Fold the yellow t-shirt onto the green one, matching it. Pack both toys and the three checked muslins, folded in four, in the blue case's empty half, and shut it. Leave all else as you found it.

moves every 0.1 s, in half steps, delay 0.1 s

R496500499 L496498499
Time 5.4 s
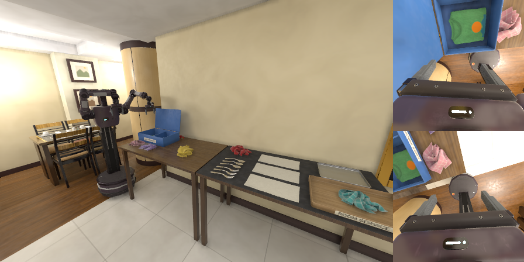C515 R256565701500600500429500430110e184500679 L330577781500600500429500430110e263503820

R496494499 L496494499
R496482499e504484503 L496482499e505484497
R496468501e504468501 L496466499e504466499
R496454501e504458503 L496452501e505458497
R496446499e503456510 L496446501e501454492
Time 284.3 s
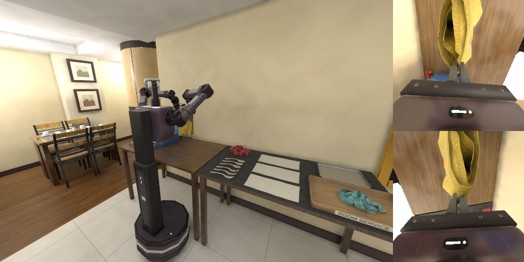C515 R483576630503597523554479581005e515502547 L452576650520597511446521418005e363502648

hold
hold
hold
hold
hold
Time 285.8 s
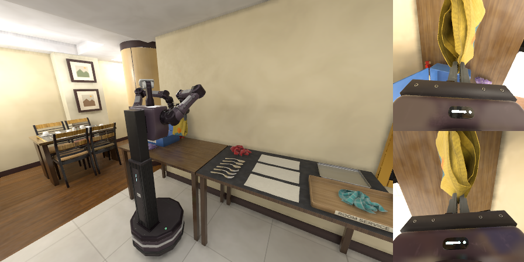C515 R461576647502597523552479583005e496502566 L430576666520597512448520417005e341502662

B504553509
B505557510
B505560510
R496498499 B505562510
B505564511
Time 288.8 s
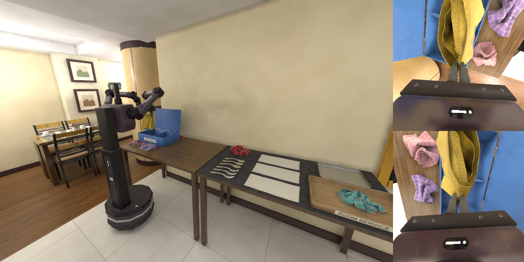C515 R354576720499597523541479589005e399502645 L320576735518597514459521411005e233503718

R477518533498510502500 L484518546498510500500
R475516533498510502500 L484516546498510500500
R478516529500510500500 L484514542500510502500
R478514527500510500500 L484514540500510502500
R480514526500510502500 L487516539500510500500
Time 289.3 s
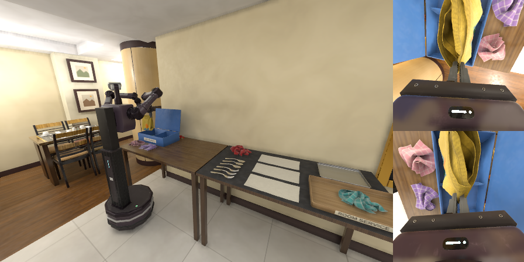C515 R347582730501598521550481584005e392503656 L315582749518598510450518415005e231506721

R482518526500510502500 L487518537500510500500
R490534517498506500500 L493534525498506502500e511512512
R499552506498502500500 L499552510e514516516
R504558501500500502500 L504558501e512522518
R504560499 L506558497500500500500e514524518
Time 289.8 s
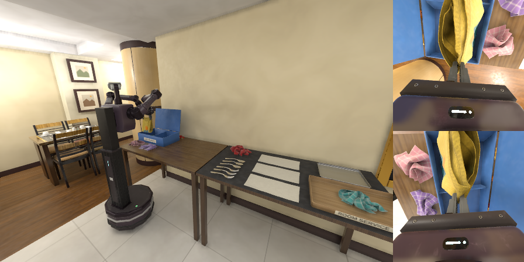C515 R345593734501598519554484582005e390508663 L314593755518598508446516418005e232511724

R504560499500500502500 L504558499
R502558500498500502500e499526522 L502560500498500502500
R502558500e497524522 L500560500
R502556500e499528520 L502554502
R500534498 L500532498500500500500
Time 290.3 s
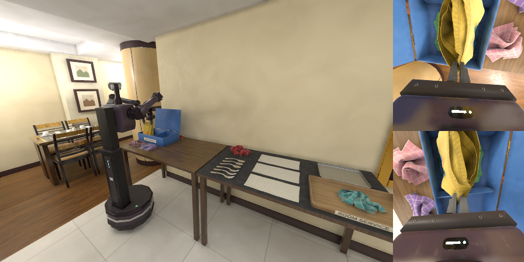C515 R346610735500598517554486583005e391515668 L315610756517598506446514417005e235517729

R500508498500500502500 L501508496
hold
hold
hold
R500498498
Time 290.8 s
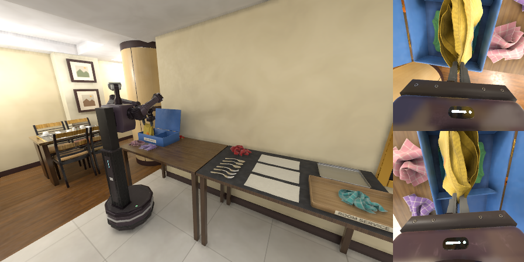C515 R346611735499599517555486583005e391516669 L315611756517598506446514417005e236518729

R502498498 L502500500
R502498498 L502500500
R502498498 L502498498500502500500
hold
hold
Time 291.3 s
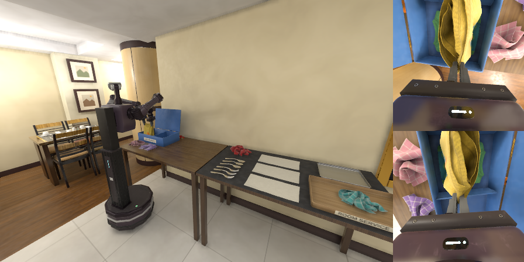C515 R346611735499599517555486583005e391516669 L315611756517598506445514418005e236518729

hold
hold
hold
R501514496 L499512496498500502500
R499528492498500502500 L499528492
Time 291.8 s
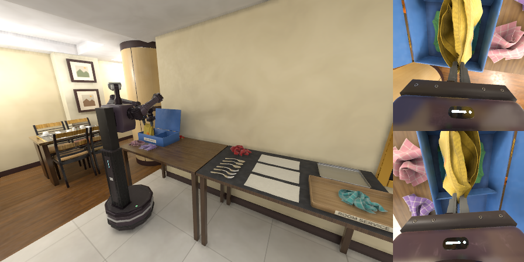C515 R346612735499599517555486583005e391517669 L315612756516599505445513417005e237519729

R499532492495500503500 L499534492498500502500
R501530494 L501530494498500502500
R507526505498500502500 L507524505498500502500
R514520516498500502500 L514518518498500502500
R517516524498500502500 L517518523498500502500
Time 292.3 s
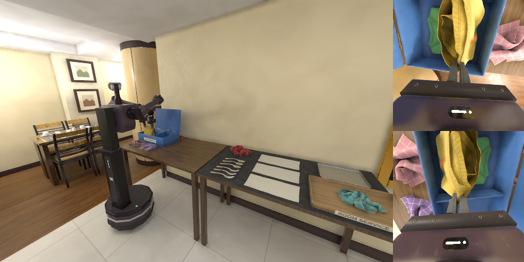C515 R348620736497599514555490583005e392522672 L317620757514599502445510417005e241523732

R519518525498500502500 L519518525498500502500
R519516525498500502500e488512515 L517516524498500502500
R517516523 L517516524498500502500
R517522523500500502500 L517522524e537532511
R517530524498500502500 L517530524500500502500
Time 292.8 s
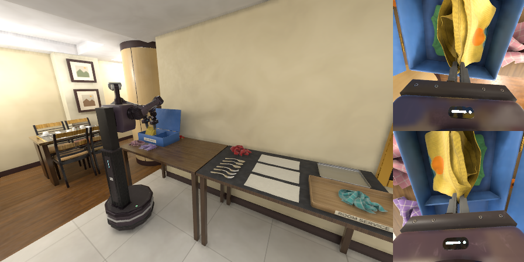C515 R353626744495599512555493583005e389526675 L322626765513599500445507417005e250528734

R519532527 L519532525498500502500
R519532527498500502500 L519532525
R519532525 L517530524498500502500
R517530523500500502500 L517530524
R514530518500502502500 L515530520
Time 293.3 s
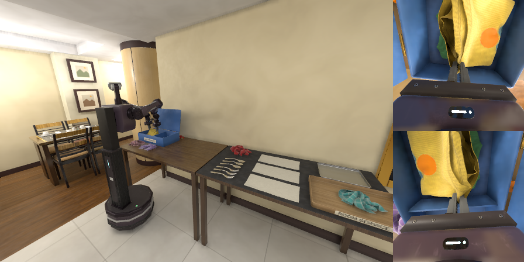C515 R358636752493599509555496583005e386534680 L327636773511599497445504417005e261536735

R512532514 L510532514500500500500e534544501
R510532514498500500500e481542518 L509532511
R508530513 L508532513498500502500
R508532513 L510530514
R511530512500500502500 L509528509
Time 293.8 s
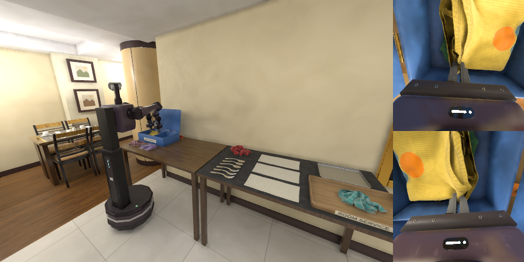C515 R361645757493599508555497583005e382543684 L330645777510599496445502417005e269545734

R505516505 L503516505
hold
L499498496
hold
hold
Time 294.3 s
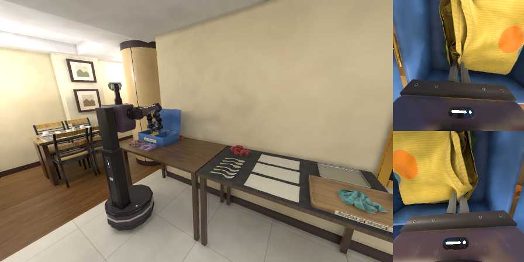C515 R362647758492599508555498583005e381545684 L331647778510599496445502417005e271547734

hold
R501500496 L497500495
R501500496
L497498495
hold
hold
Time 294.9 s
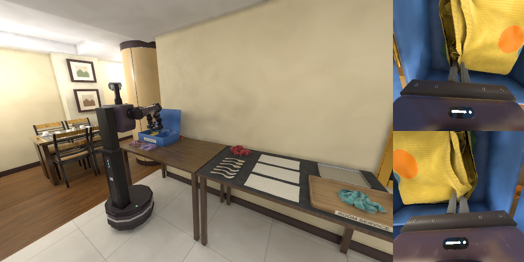C515 R362647758492599507555498583005e381545684 L331648778510599496445502417005e271547734

R501508496498500500500 L498508498498500502500
R501518496496500501500 L499518496495500503500
R501522496e485532506 L499522496
R498518498497500504500e487534506 L498520498498500502500e525536491
R499510496 L499512496
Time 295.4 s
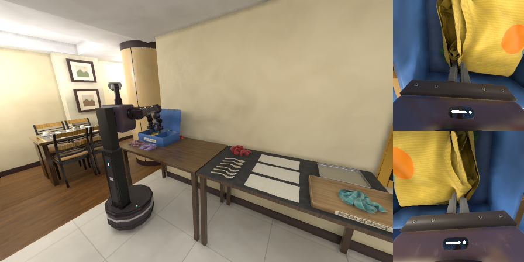C515 R362652758491599505555501583005e379550685 L331652779508599493445499417005e275552733

R499502496
hold
hold
R500500498500500500510 L498500498500500502510
R502500500 L500502498
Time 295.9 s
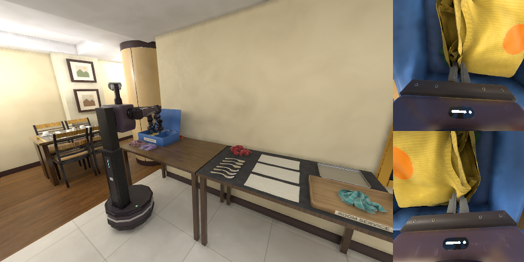C515 R362653758490599505555501583005e379550686 L331652779508599493445499416005e276553732

R504500501 L500502500
R504500501500500500518 L500502500500500500514
R502500500 L500500500
R502500500500500500507 L500498498500500500507
R502500500 L502498500
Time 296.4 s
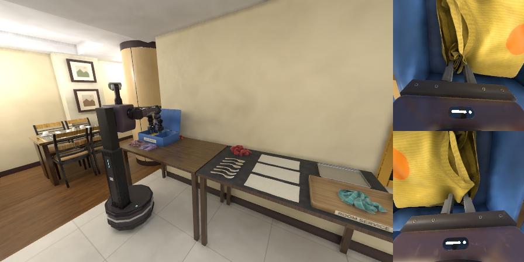C515 R363653759490599505555502583030e378551686 L332653780508599493445498416030e278554731

R502498502 L502500500
R507496507502500498500 L505498507502500498500
R512496514503500496500 L508494515
R516494518505500497500 L512494518505500497500
R512490516 L510490514505500497500
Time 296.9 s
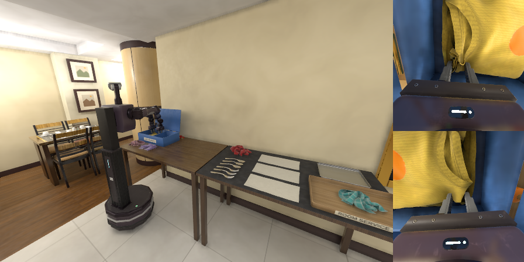C515 R365652763492599506555499584030e375553687 L334653784509599495445501417030e283557729

R505466505506500497500e508496499 L501466504506500497500
R499440494509500493500e530468488 L497440494509500495500
R498426488511500493500 L491426489511500493500
R492426485509500493500 L490426483509500493500
R487432476507502495500 L485432476507500495500
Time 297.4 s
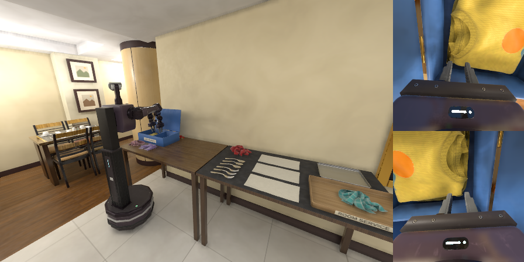C515 R365637763497599514555490583030e383543683 L334638783514599502445510417030e269544734

R480440469 L480438469
R479444465502500498500 L477442465502500498500
R479442465 L477442463502500498500
R479440463502500498500 L477440463502500498500
R479442463502500498500e511462481 L477440465502500498500
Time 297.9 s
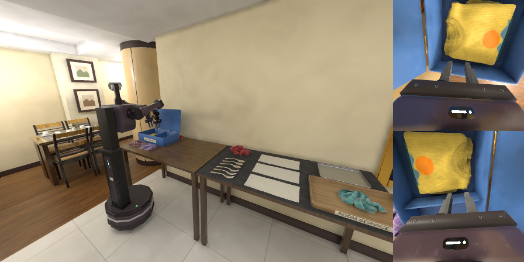C515 R359621754499598518555486582030e391532676 L328621775517598506445514417030e252534736

R477442463502500498500e504458482 L477442465502500498500
R479442463502500498500e503458480 L479442463502500498500
R479442465502500498500 L479442463502500498500
R480446467502500498500 L480444467
R487466478 L487468478
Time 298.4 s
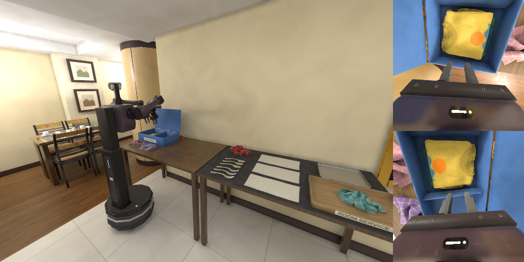C515 R353605745501598520555482582030e393521670 L322605765519598509446518418030e240526733

L497490492500500500500
hold
hold
hold
hold
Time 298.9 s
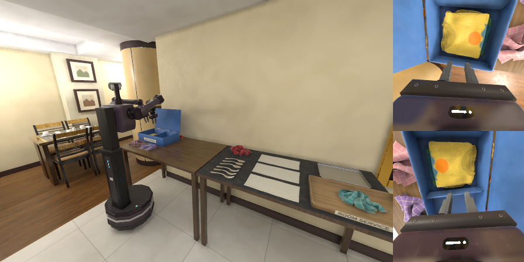C515 R353604744501598520555483582030e393520670 L322604765518598509446517418030e239526733

R499496494 L499496494
R499496494 L501496494
hold
hold
hold
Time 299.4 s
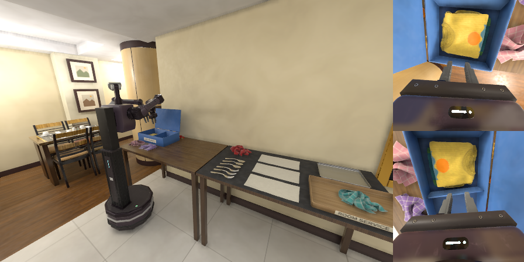C515 R352604744501598520555482582030e393520670 L322604764519598509446517418030e239526733

hold
R493536489493500505497 L491534489493500505497e514508504
R486572482487500508495 L486570482487500508500
R486586482485500510500 L486584482486500510500
R484582482486500510500 L484584482486500510495
R485582478486500510500e493544521 L485582480485500508500
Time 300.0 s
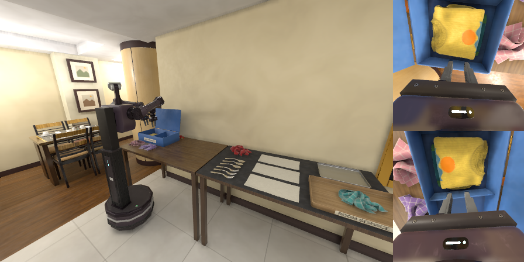C515 R350619741495599511555494583027e393530674 L319619761512599500445506417022e244532735

R485582478486500510495 L483580477485500508500
R485580480486500510500 L483580477486500510500
R485576480487500508500 L487578480486500510500
R490558485491500505500 L492560487491500505500
R495538491 L495538491498500502497e514516502
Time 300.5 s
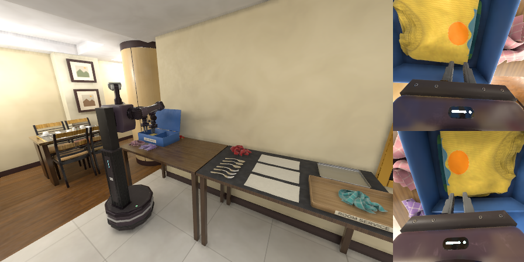C515 R346641736486599497555510583020e391543679 L315641756503599486445490417022e250544737

R497528494 L495528493
R497528492 L497526492
R499530492 L497528494
R499528494 L499528496
R499530494 L499528494
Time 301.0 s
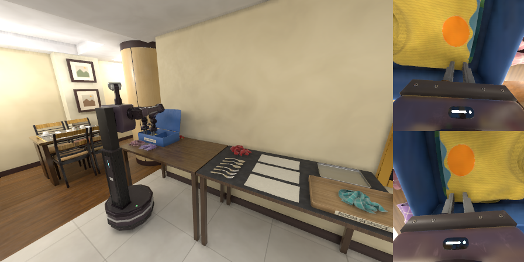C515 R345650735486599497555510583020e390548680 L314650755503599486445489417019e251547738

R499528496 L497528492
R497518494 L497516494
R497510492 L497508494
R497512492 L495510493
R497512492 L495508493
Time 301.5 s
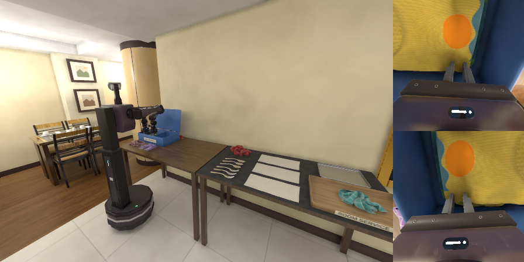C515 R344654734486599498555509583020e390550680 L313654755503599486445490417019e251549738

R497512492
L497508494
hold
hold
R499488494e498490502 L497486495
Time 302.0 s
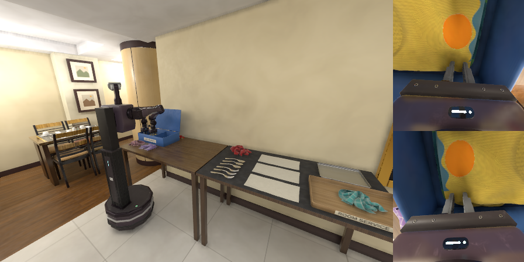C515 R344654734486599498555509583020e390550680 L313654754503599486445491417019e251549738

R499466496e504474499 L499464496500500500500
R500452498500500500500 L500448498
R501442496504500499503 L500440498502500498503
R503430492506500497500 L499430494505500495500
R505422491509500495504 L497422494507500493505e467458493
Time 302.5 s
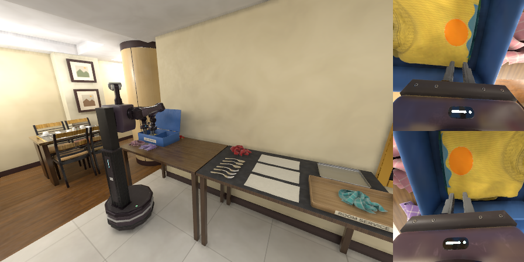C515 R344640733488599500555507583020e393541677 L313640754506599488445493417019e245542737

R506418489511500495500 L497420495509500493500
R506420489511500495500 L499420494509500493507
R508420489509500495500e511454475 L499418494509500493500
R505420491509498495504e507450475 L499418496509500493500
R505418491511500495500 L499420496507500493500
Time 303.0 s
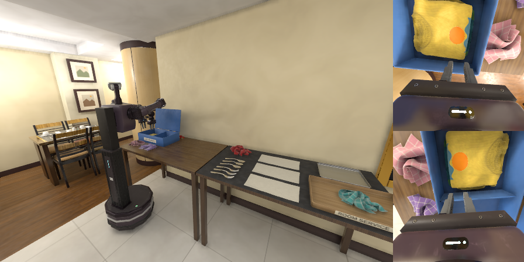C515 R346618731492599511555495583028e398528669 L312618753513599497445505417026e234531734

R506420489511500495500 L499420494507500491504
R506420489511500495500 L497420494509500493500e476462481
R506426489509500495500 L499424494509502493500e485452478
R503454492 L501452496e494468485
R501486496502500500503
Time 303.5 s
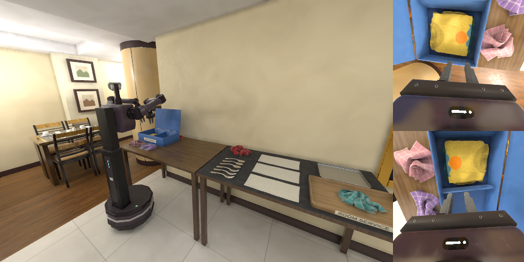C515 R347598729496598519555486582028e400518662 L312598752520598504445514418030e227522729

L500502500
hold
R500500498
hold
hold
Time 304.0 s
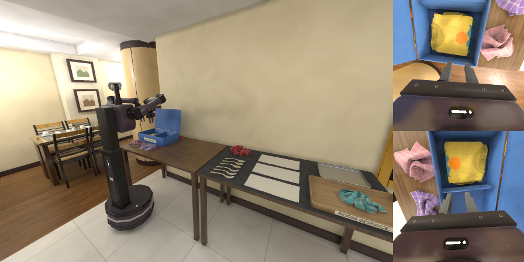C515 R347599729496598519555486582031e400519662 L312599753519598504445514418030e227522729

R501498496
hold
hold
hold
R500500498 L500500498
R500500500
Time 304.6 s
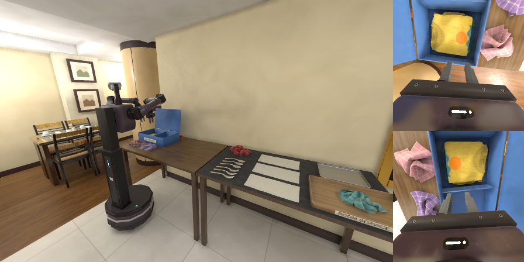C515 R347599729496598519555486582031e400519662 L312599753519598504445514418030e228522729

hold
L502498498
hold
hold
B496501500
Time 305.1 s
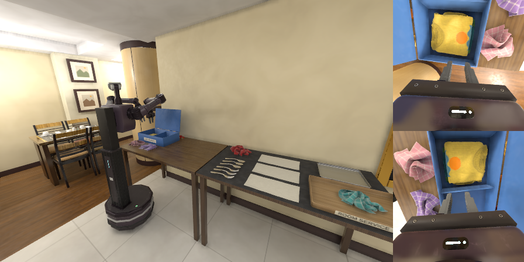C515 R347599729496598519555486582031e400519662 L312599753519598504445514418030e228522729

B486505502
L497498495 B472510503
R493494491 B459515504
B451518506
R493496493500500498500 B449518506
